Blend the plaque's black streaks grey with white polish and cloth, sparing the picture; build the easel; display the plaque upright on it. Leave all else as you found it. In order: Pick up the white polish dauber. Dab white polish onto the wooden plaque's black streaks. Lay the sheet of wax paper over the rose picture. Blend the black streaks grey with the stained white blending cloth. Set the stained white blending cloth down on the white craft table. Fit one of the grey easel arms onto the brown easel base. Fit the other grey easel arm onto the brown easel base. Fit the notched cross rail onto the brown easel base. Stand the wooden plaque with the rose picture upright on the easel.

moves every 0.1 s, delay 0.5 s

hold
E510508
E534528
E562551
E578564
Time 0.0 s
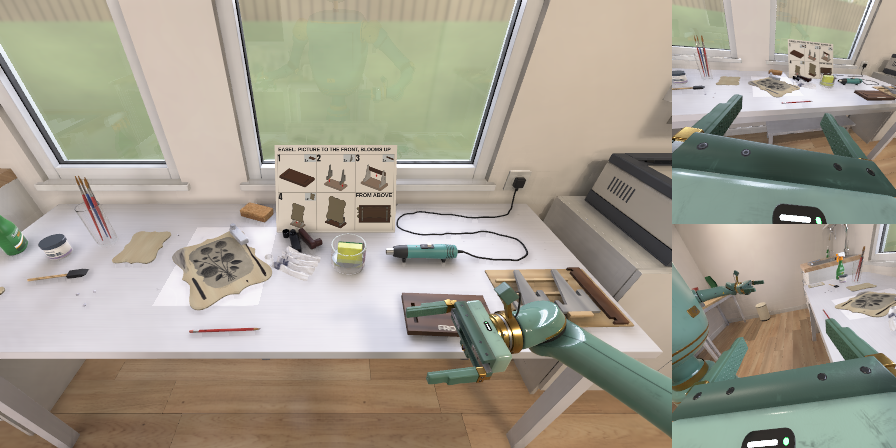C536 R537615322401508492492500600110e618590263 L388616273525507597596513474110e422603166 E479537

E572559
E547539
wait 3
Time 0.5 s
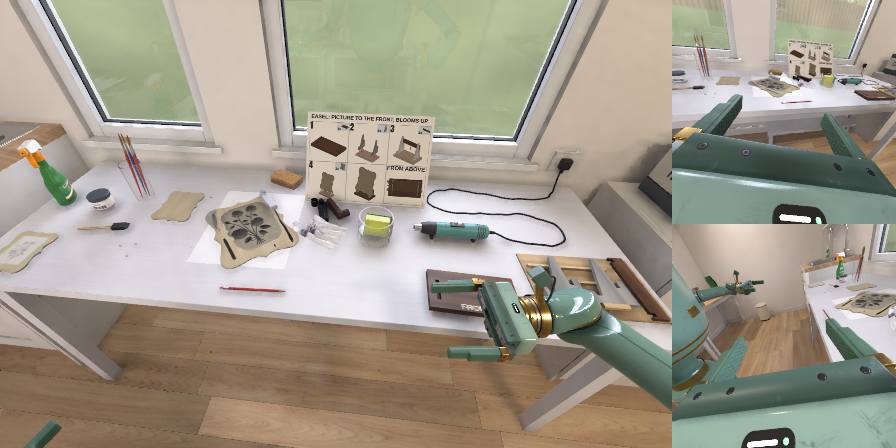C543 R550613317401508507507500600110e622588247 L396614291539507592591513460110e413600180 E488544

hold
hold
hold
hold
R498498502
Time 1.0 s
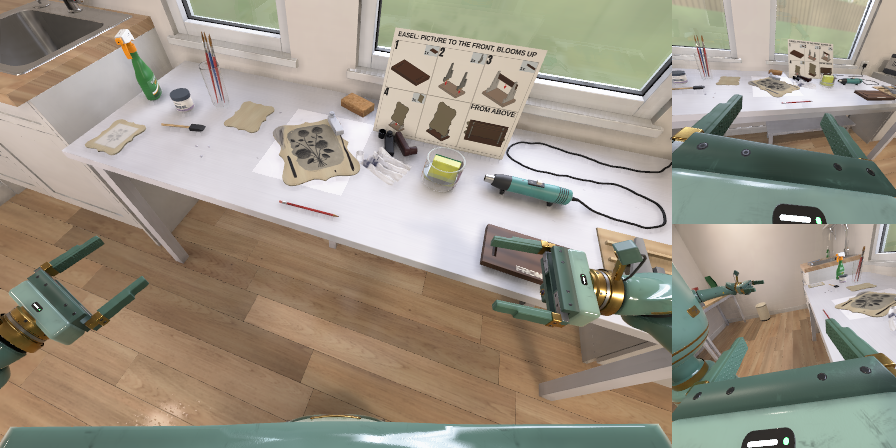C553 R567610308404508527527500596110e623584224 L411610314557507582581513443110e405597202 E500554

R493494508501501501500e501499506
R487490515503502501500e503498511
R482486520504502502500e504497516
R478481525504503502500e505496521
R475477529503505502500e506494524
R472474531502507503500e507491527
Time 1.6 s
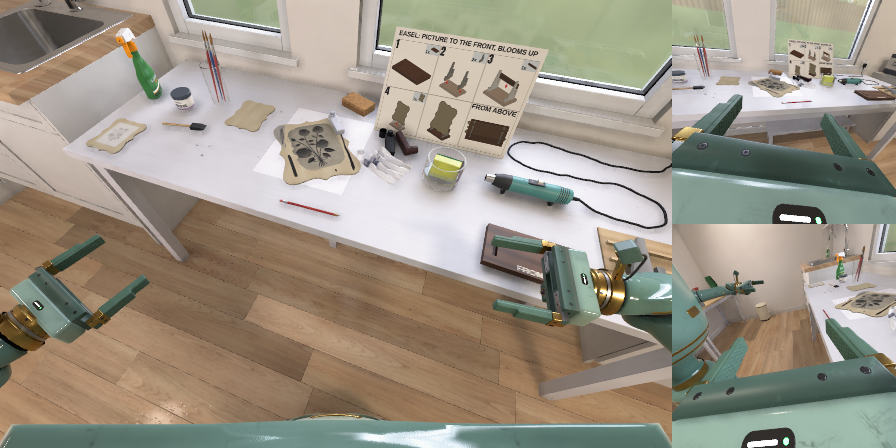C553 R567609309404508527527500596110e623584224 L411610314557507582581513442110e405597202 E500554

R472473532501508503500e507487529
R474475532499510502500e508483530
R477479531496512500500e509480529
R483485529492513498500e509477527
R490492526490515497500e510473524
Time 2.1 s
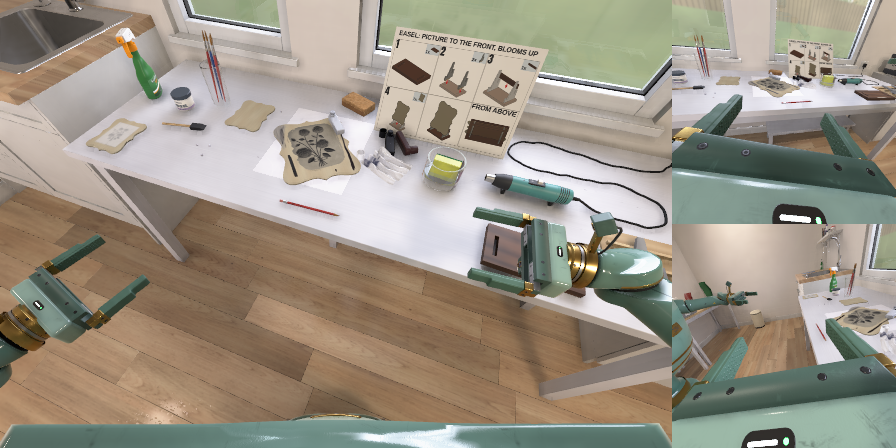C553 R557601320405503532532495595110e625583234 L411610314557507582581513442110e405597202 E500554

R499500522488517495500e510470520
R508508518486519492500
R517514514485520490500
R526520509484521489500e509471507
R533523503484521487500e508472504
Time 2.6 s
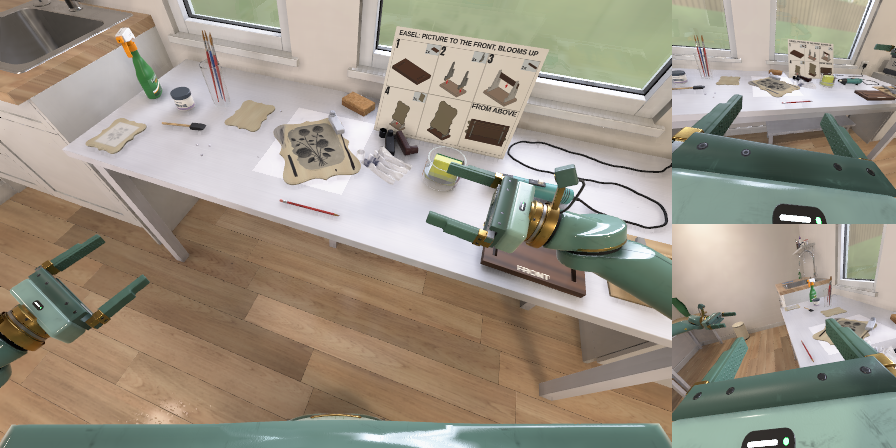C553 R544590336412503548548500588110e629574249 L411610314557507582581513442110e405597202 E500554

R536524496485520487500e508474500
R538522492486518487500e507477498
R537521489487516488500e505482497
R534518488488514489500e504486496
R529514488491512491500e503489496
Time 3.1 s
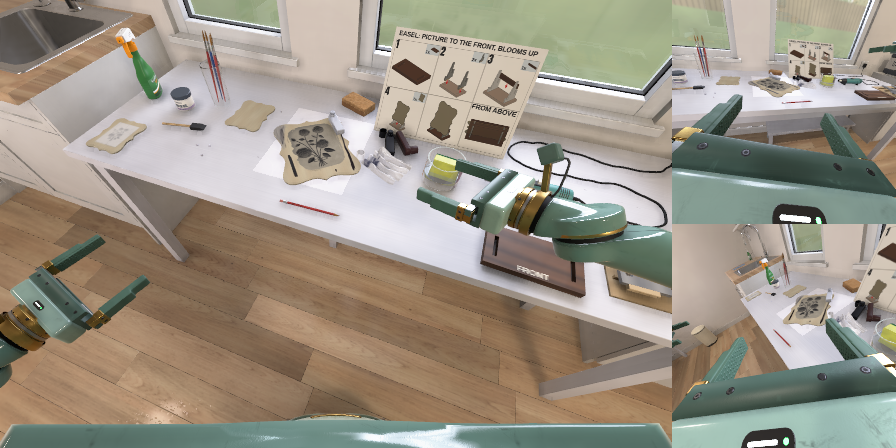C553 R549594346435528571575511565110e634559257 L411611314557507582581513442110e405597202 E500554

R522510489493509493500e503490497
R515506492495506495500
R507503496
hold
hold
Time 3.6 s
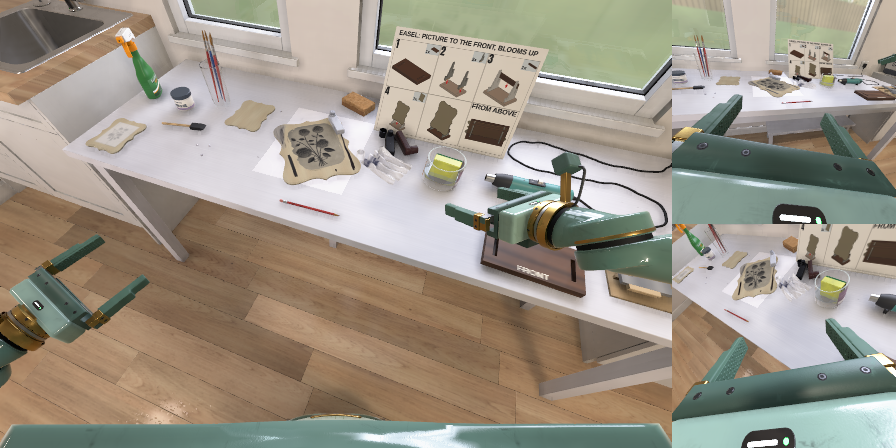C553 R568605341468557576593504536110e637548255 L411610314557507582581513442110e405597202 E500554

hold
L500499500
L503496503501500499500
L509491510503501498500e497502507
L516485518505503497500e494502513
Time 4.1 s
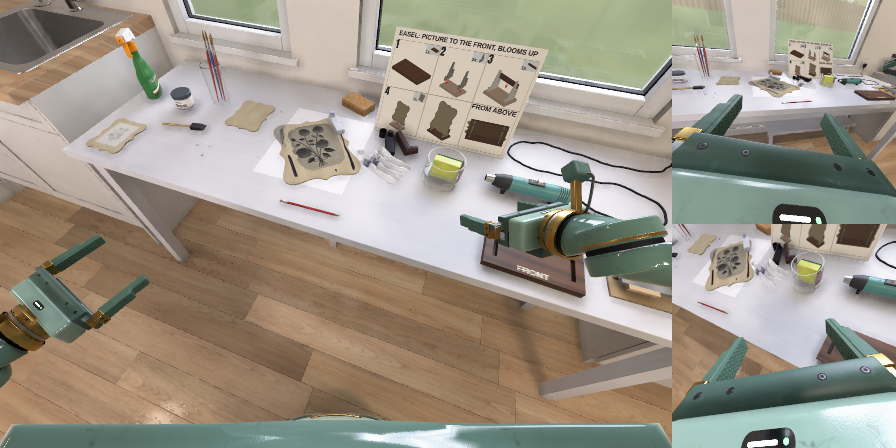C553 R575609338479564574596500527110e638546254 L411611314557507582581513442110e405597202 E500554

L522479524506504496500e491502519
L529473528507504495500e490503524
L535467531507505494500e489502529
L541462532508505493500e487500534
L545458531507506492500e485498538
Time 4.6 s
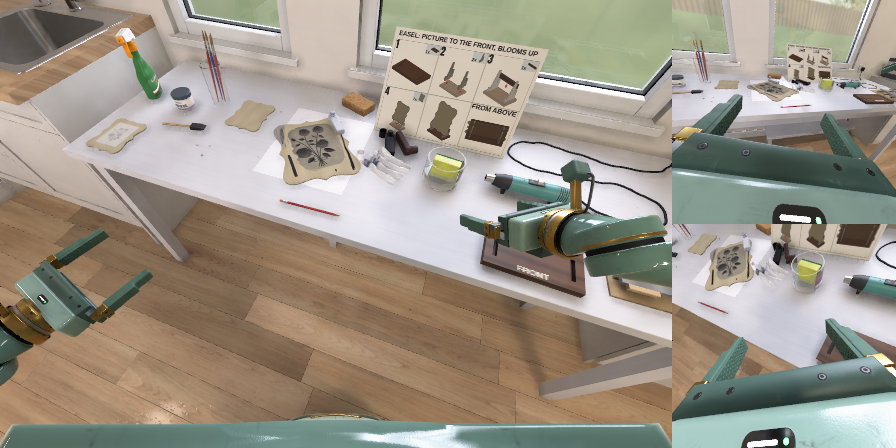C553 R575609338479564574596500527110e638546254 L413608317558503581580513442110e405597203 E500554

L548458529505507492500e484495541
L549458525503507492500e483490543
L549462520500507493500e482485543
L548469516497506495500e481481542
L544478512494505497500e480476541
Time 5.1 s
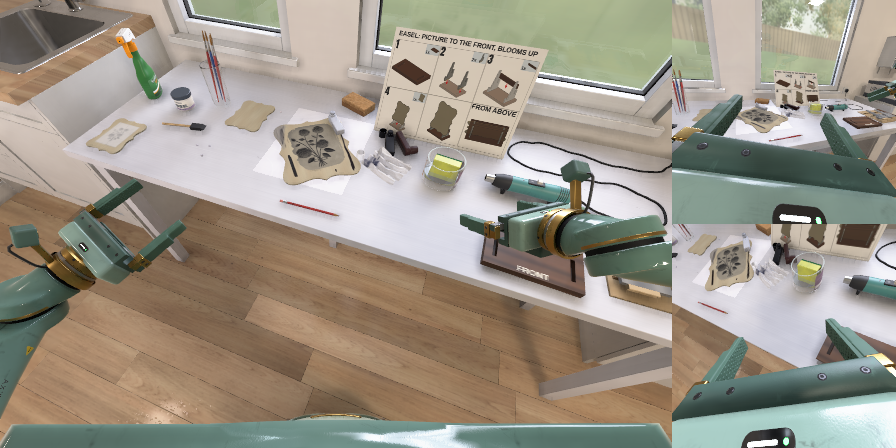C553 R575609338479564574596500527110e638546254 L431592333565486575576513437110e399598217 E500554

L538487509491504500500e479471538
L529498507488501503500e479466533
L520509505485499506500
L509519503483496509500
L497527502483493511500
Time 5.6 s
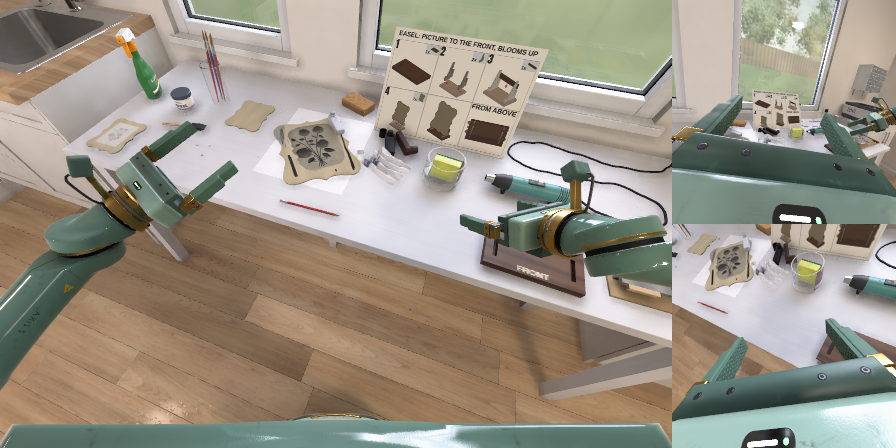C553 R575609338479564574596500527110e638546254 L456573345571478567569504428110e390593239 E500554

L485533500482491513500
L475536498482489513500
L465537496482487514500
L460536492483486514500
L457533489484486513500e489473493
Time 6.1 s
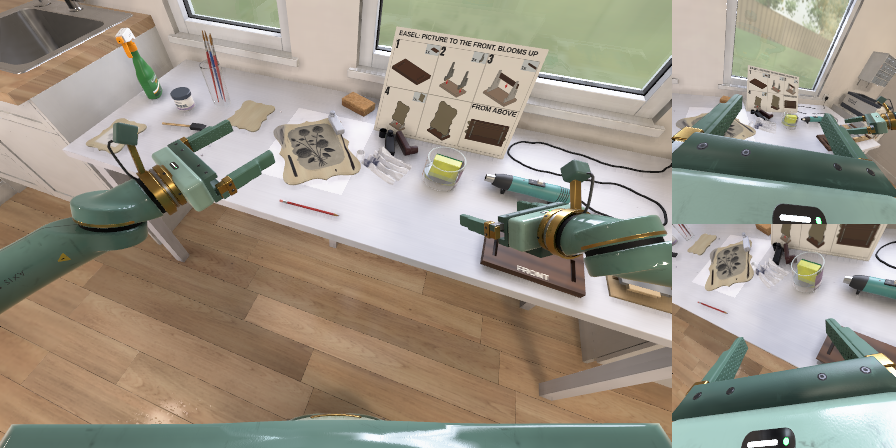C553 R575609338479564574596500527110e638546254 L467576348570500571571492430110e380576256 E500554

L457530487485486512500e491476493
L458525486487487511500e492479492
L462522485488489510500e494484492
L468517486490491508500e495488492
L476512488492492506500e497491495
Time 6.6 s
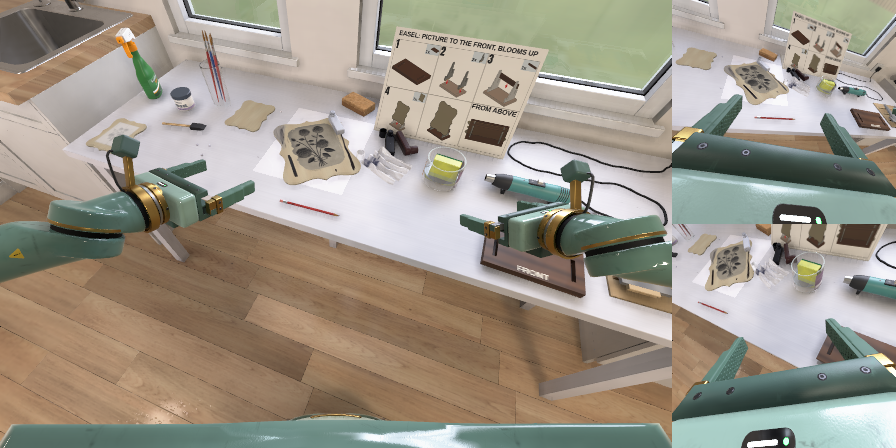C553 R575609338479564574596500527110e638546254 L451595346549538579587492451110e372557258 E500554

L483508491495494504500
L491505495497497502500
hold
L499500500
L500499500
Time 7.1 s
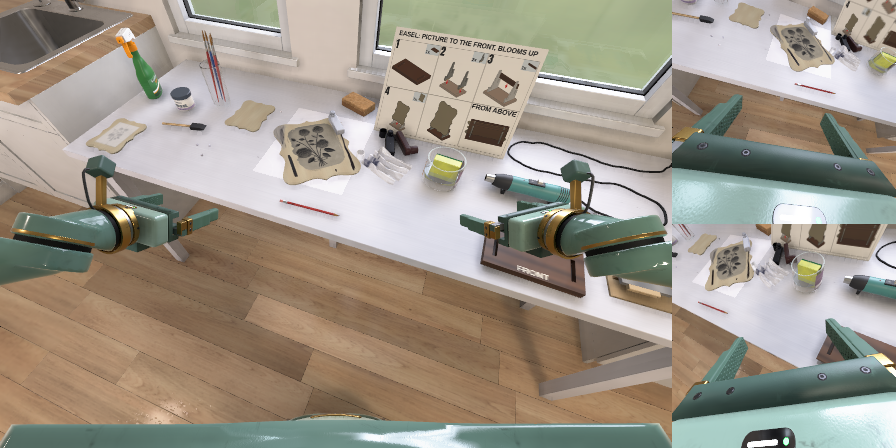C553 R575609338479564574596500527110e638546254 L432607339524561576596499471110e368547253 E500554

hold
hold
hold
R500502500 L500502500
R500509500e500514499 L500510500e500513499
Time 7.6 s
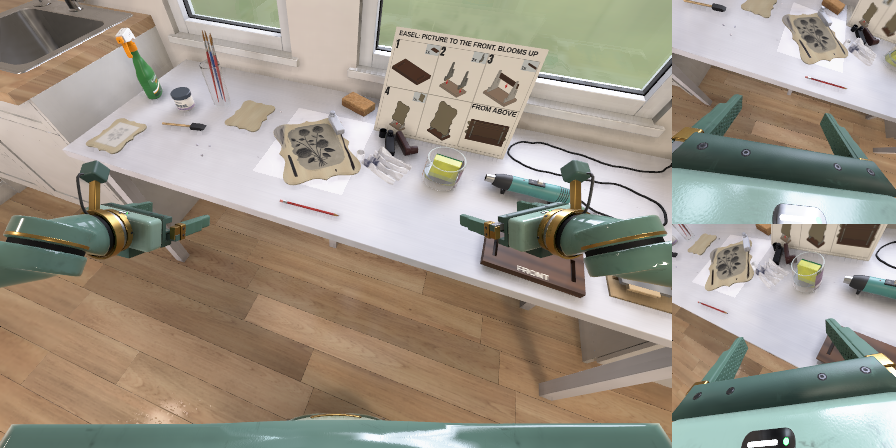C553 R575609338479564574596500527110e638546254 L428609337519564574597500475110e367546252 E500554

R500518500499500500500e501526498 L500519500e499524498
R500525499e501531498 L500525500e499531498
R500526500e501530499 L500525500500500500500e499530498
R500524500e501529499 L500524499e499528499
R500519500e501525498 L500519499e499525499
R500510500e501517498 L500510500e499518498
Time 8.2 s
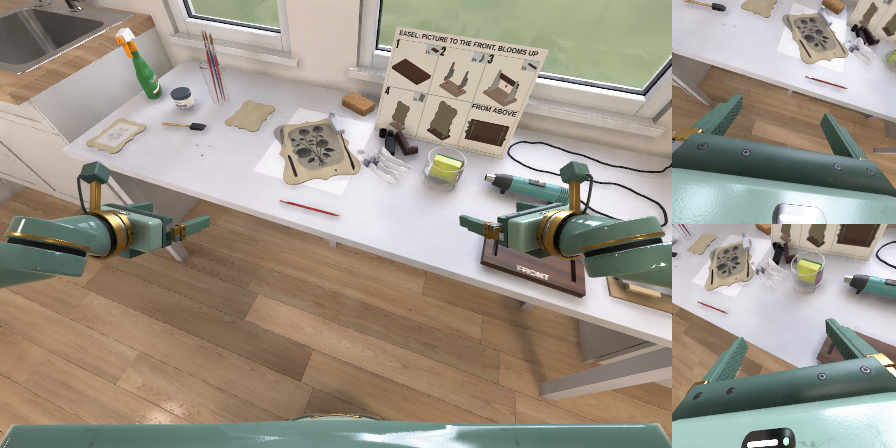C553 R575609338479564574596500527110e638547254 L428609337519564574597500475110e367547252 E500554

R500503499501500500500e501508498 Le499508497
R500499499
hold
hold
hold
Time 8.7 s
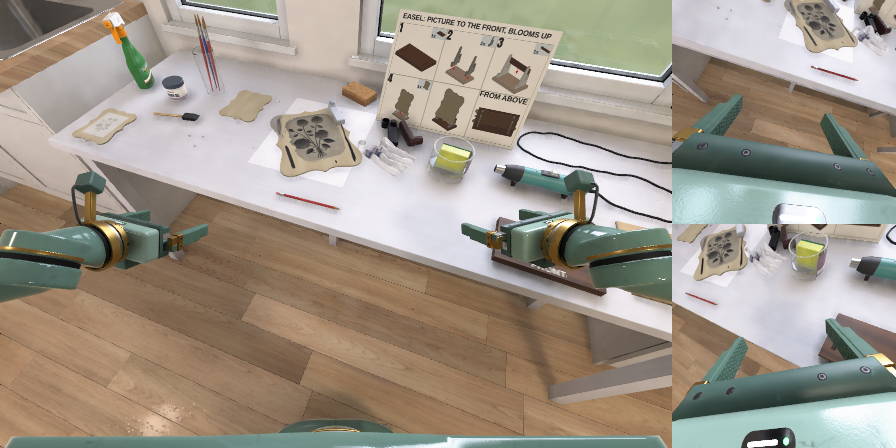C553 R575610334479565573596500527110e638550249 L428610333519565574597500475110e367550247 E500554

hold
B502502499
B505503497
B507505496
B510507495
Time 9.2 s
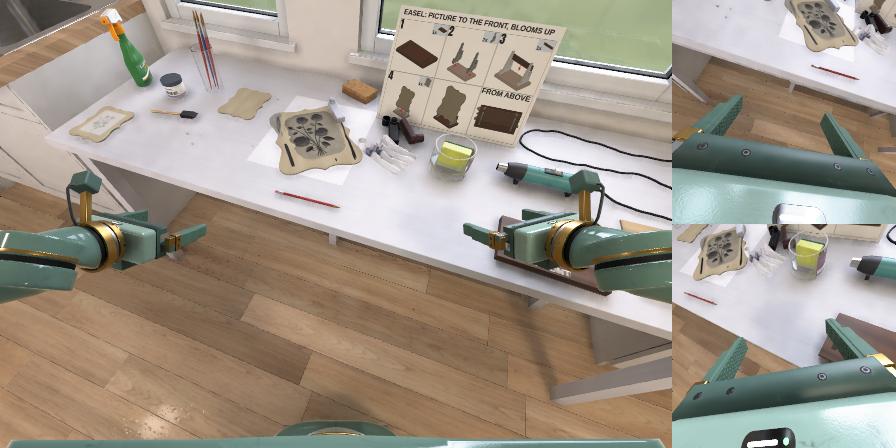C553 R575608333479564574596500527110e638549247 L428608332519564574597500475110e367549245 E500554

B512509494
B515511492
B517513491
B520514489
B522516488
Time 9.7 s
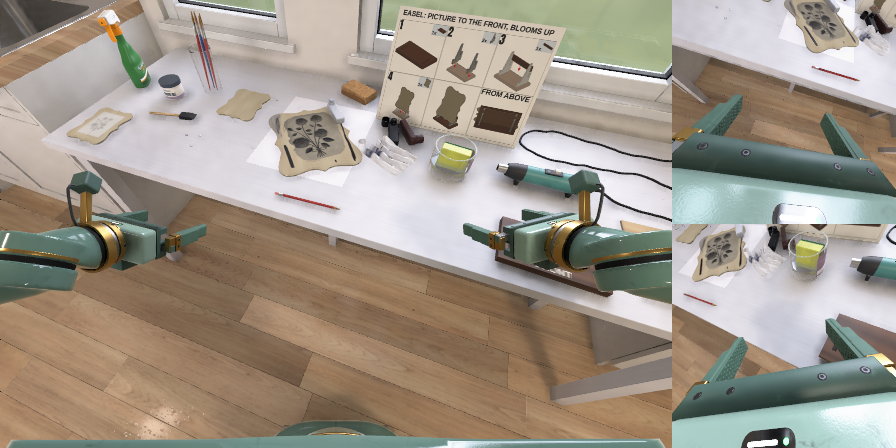C553 R575608333479564574596500527110e638549248 L428608332519564574597500475110e367550246 E500554

B524517487
B525519487
B527520486
B529521485
B531522484
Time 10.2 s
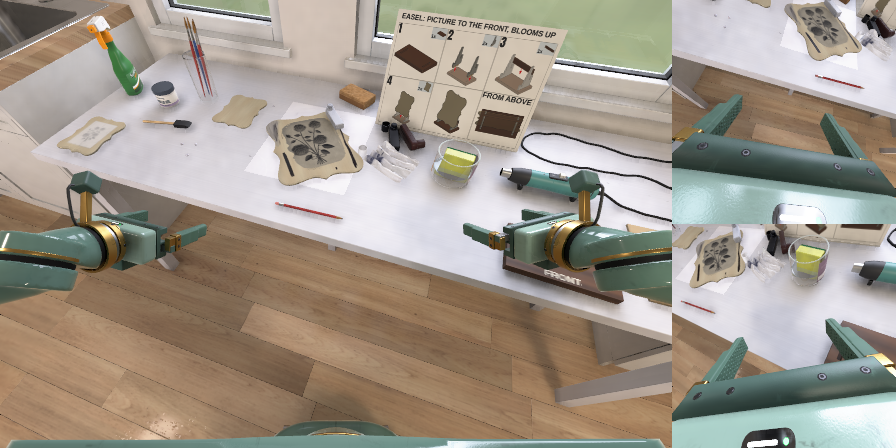C553 R575608333479564574596500527110e639549247 L428608332519564574597500475110e367550245 E500554

B532523483
B533523482
B533524482
B534525482
B535525482
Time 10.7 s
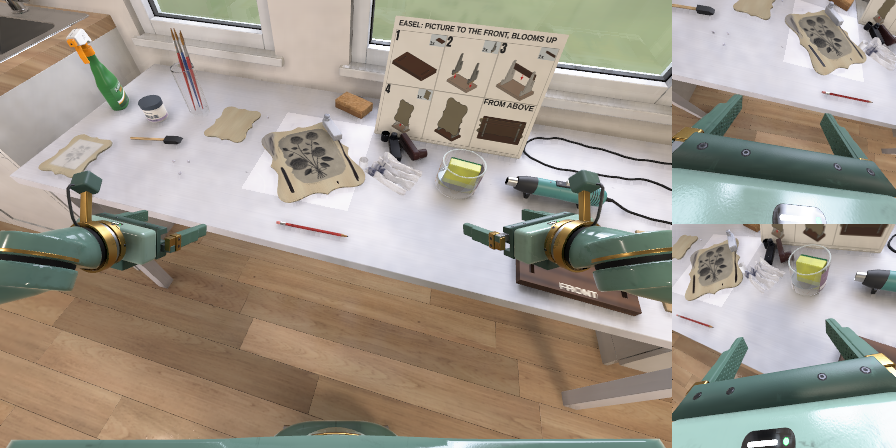C553 R575608333479564574596500527110e638549248 L428608332519564574597500475110e366550248 E500554

B535525482
B535525482
B534525482
B534524482
B534524482
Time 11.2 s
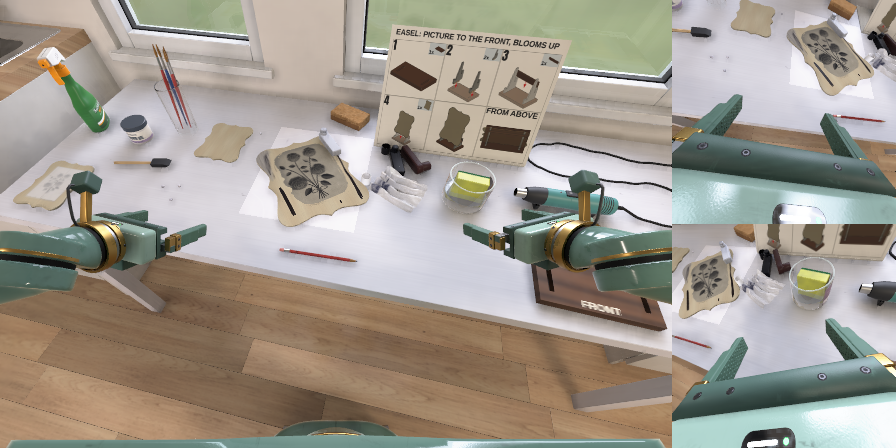C553 R575608333479564574596500527110e638549247 L428608332519565574597500475110e367550245 E500554

B533523482
B531523483
B530522484
B529521485
B528520485
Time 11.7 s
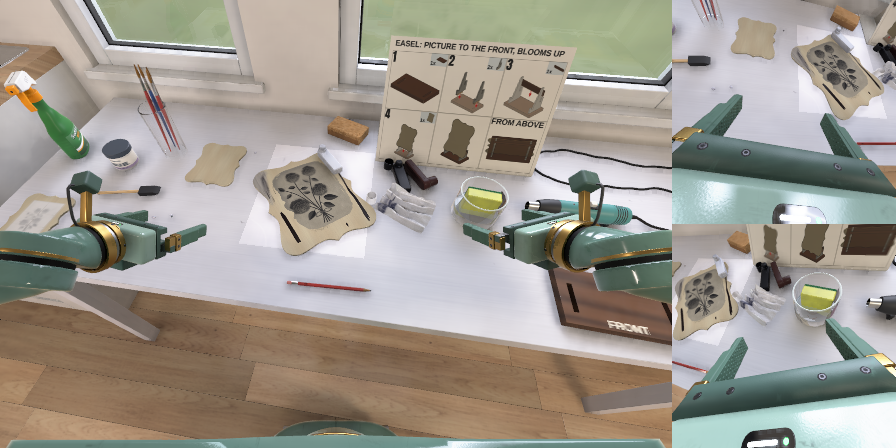C553 R575608333479564574596500527110e639549247 L428608332519565574597500475110e367550245 E500554

B526519486
B524517487
B522516489
B519514490
B517512491
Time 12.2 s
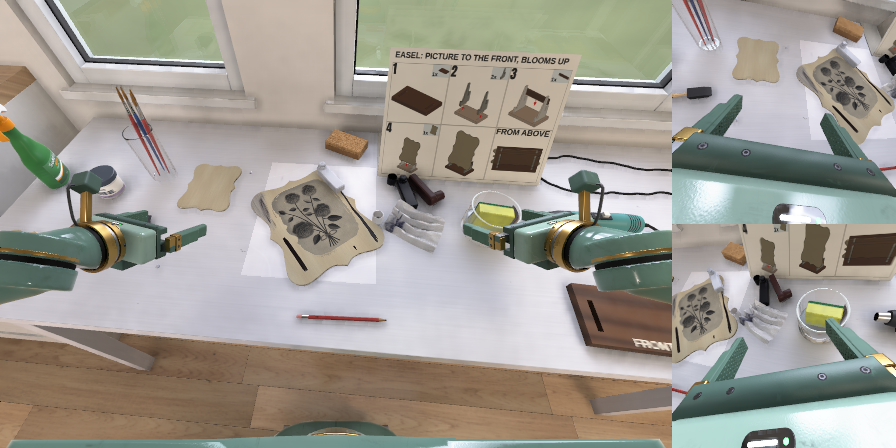C553 R575608333479564574596500527110e639549247 L428608332520565574597500475110e367550245 E500554

B515511492
B513510493
B510507495
B507505496
B505503497
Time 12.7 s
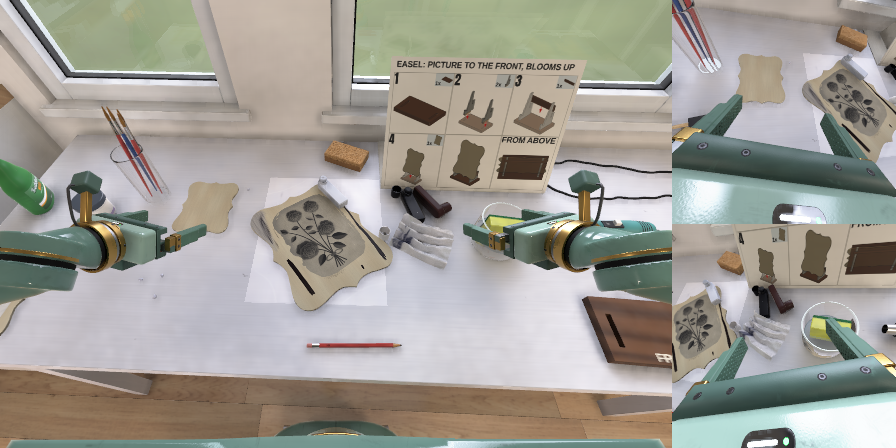C553 R575608333479564574596500527110e638549248 L428608332519565574597500475110e366550246 E500554

hold
hold
R500500499
hold
hold
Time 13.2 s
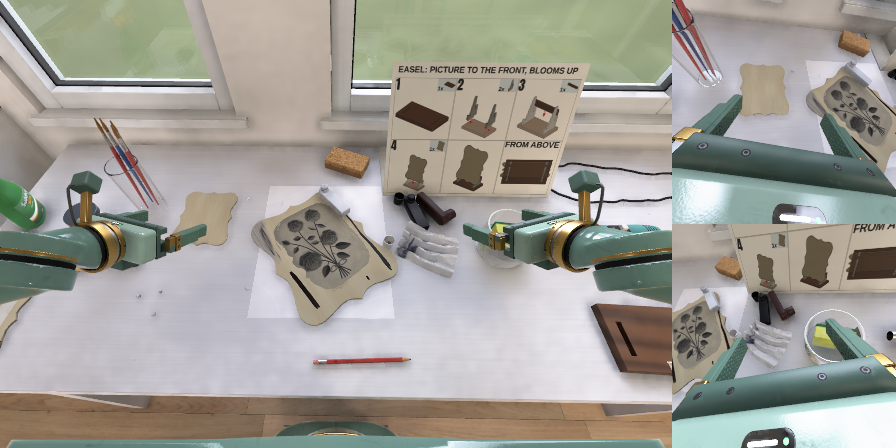C553 R575608333479564574596500527110e639549247 L428608331520565574597500475110e367549245 E500554

hold
R480500506500496500491
R459501513500492500482
R449502517500490500500
R450502516500489500492
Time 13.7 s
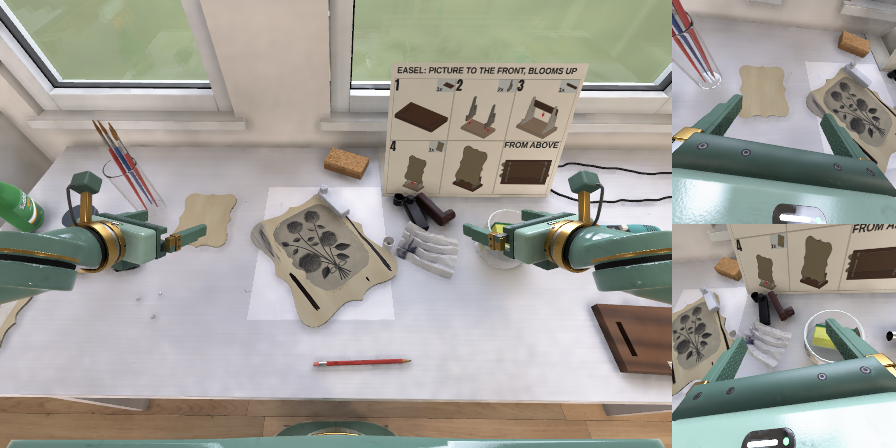C553 R575608333479564574596500527110e638549247 L428608332519565574597500475110e367550245 E500554

R450502515500489500500
R450502515500489500491
R450501516501490500500
R450501515501490500491
R450502515500489500500
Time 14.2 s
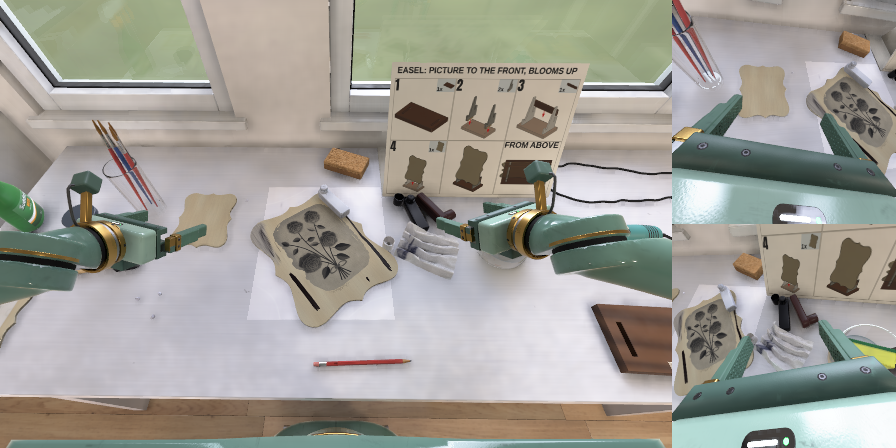C553 R559609338471564571593500538084e634558256 L428608331519565574597500475110e367550245 E500554

R450503515500489500494
R455509516500491501500
R462517516500494500500
R472527517500496500500
R481533515
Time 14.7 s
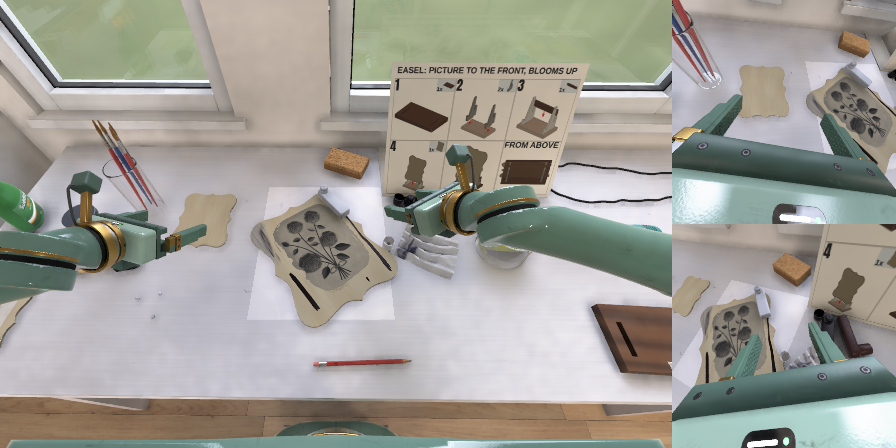C553 R532611346458564564584500555066e620568274 L428608332519565574597500475110e367550245 E500554

R492524509
R499509503
R502501500
hold
R500502501
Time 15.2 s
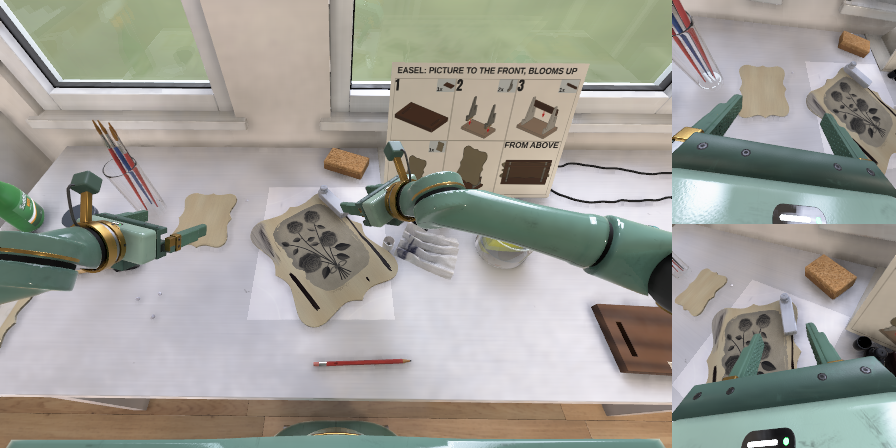C553 R512620355451565558576500565060e603573287 L428608332519565574597500475110e367550245 E500554

R496509507
R491518513500501500500
R489522517
R489523517501501500500
R491521515
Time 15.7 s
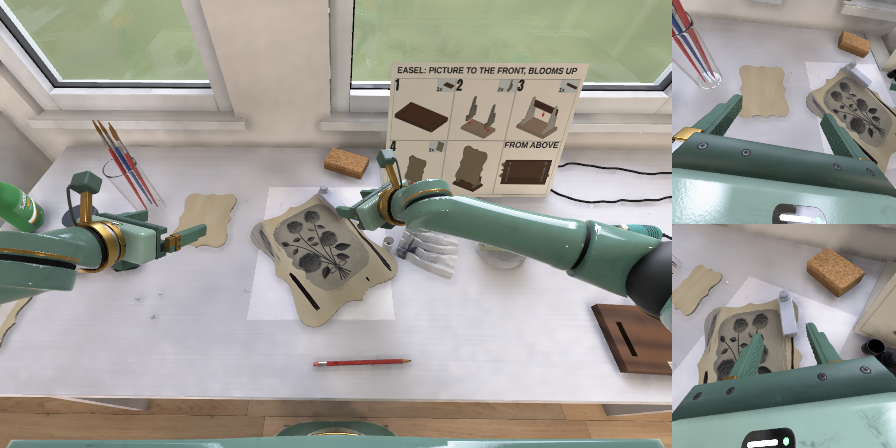C553 R511624357451565558576500565060e599576288 L428608332519565574597500475110e367550245 E500554

R493519512500501500500
R494516509
R495513506
R498508503
hold
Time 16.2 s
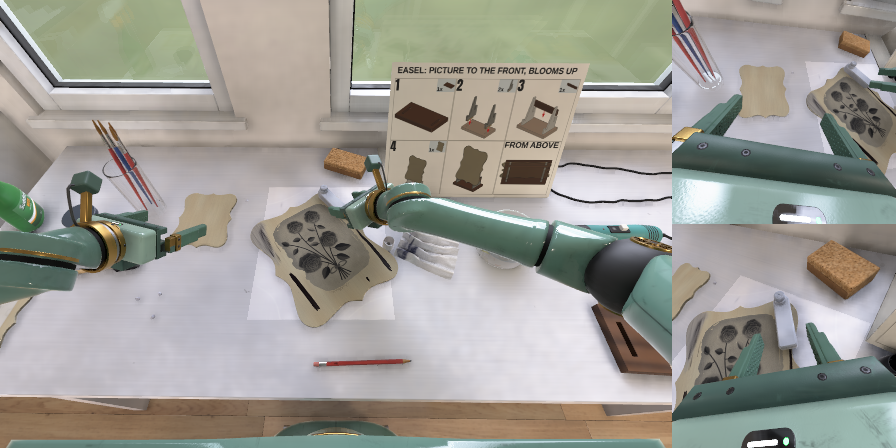C553 R506634364451564559577500564060e590579290 L428608331519565574597500475110e367550245 E500554

hold
hold
hold
hold
R500499499
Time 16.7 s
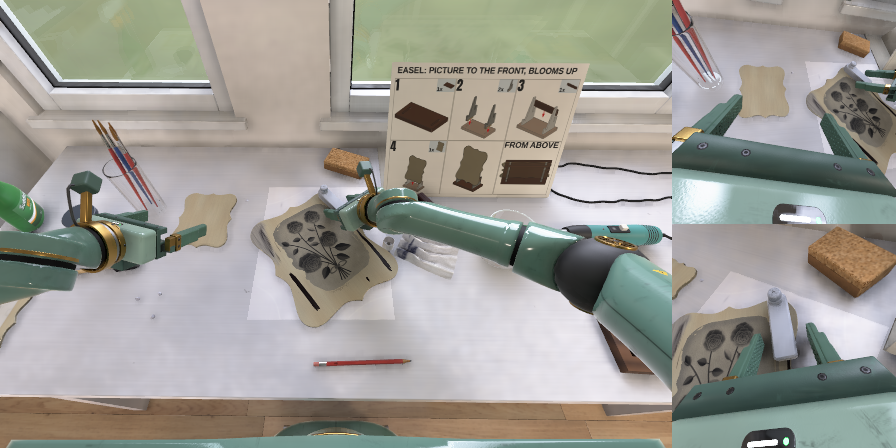C553 R504641368451564559577500563060e583581292 L428608332519565574597500475110e367550245 E500554

R500498499500500500460
R500498500500500500460
R500498500500500500460
R500499500500500500471
hold
hold
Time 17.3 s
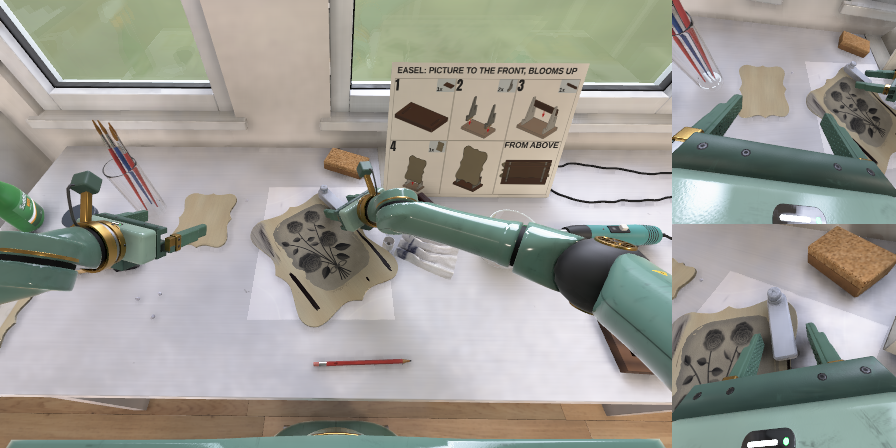C553 R504641367452565559577500563060e583581292 L428608332519565574597500475110e367550245 E500554

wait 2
R500498499
R500494499
R501489499
R501485499
R502482498
R502479497
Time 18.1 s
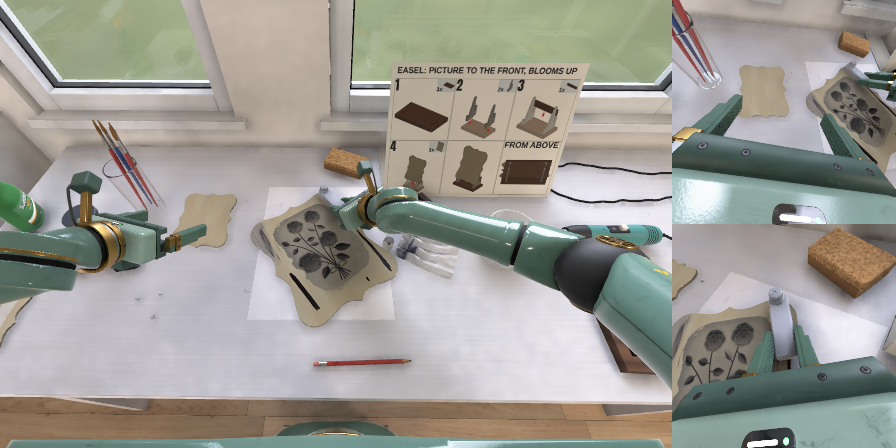C553 R504640368452565559577500563028e583581292 L428608332519565574597500475110e367550245 E500554

R502479496
R502483497500501501500
R501488498499501502500
R501491497498502503500
R501491496497502504500
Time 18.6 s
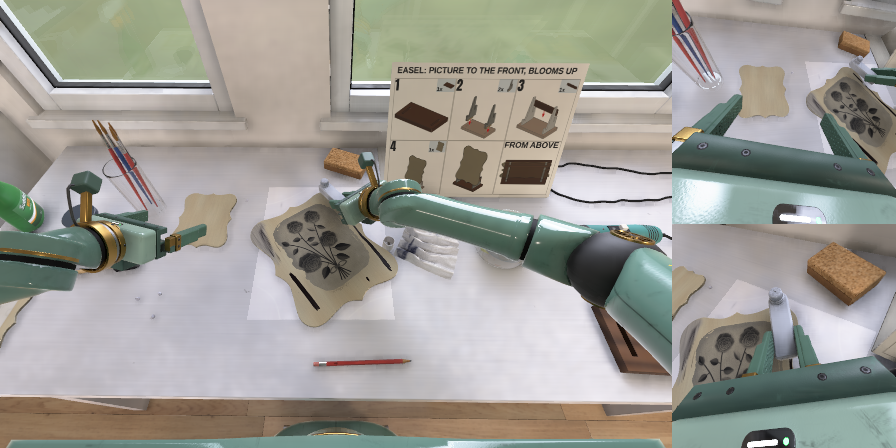C553 R504634367452564559577500563028e586579292 L428608332520565574597500475110e367550245 E500554

R500492495497503505500
R500492495496504506500e504505495 L501499499500500499497
R500492494495505507500 L507499500498498495500
R500492494494506508500 L514498500496496490496
R500493494493507510500 L519498500495494487500
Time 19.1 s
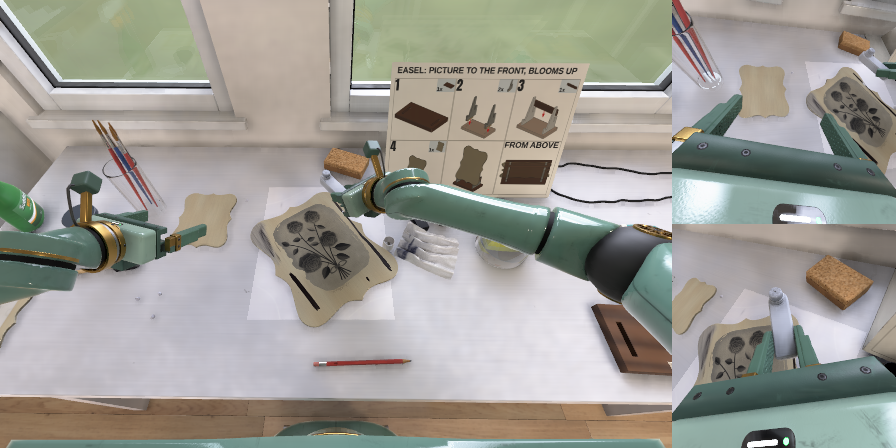C553 R505626365451564559579504561028e590576293 L428608332519565574597500475110e367550245 E500554

R500493493493507511500 L519498500494494487497
R499493492492508512500 L519498500494495487500
R499493492491509513500 L518498500495495487497
R499494492491509513500 L518498499495494487500
R499495492492508512500 L517498499495495488500
